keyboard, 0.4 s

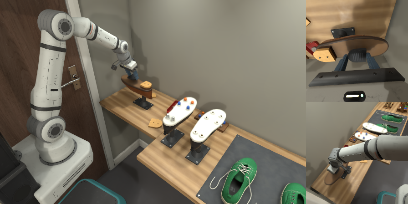R -131 587 1049, 22 94 26, -76 0 65, 57. Camera 778, -1 60 80, 100 1 0

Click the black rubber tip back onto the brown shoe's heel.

> d43 r18 s38 x8
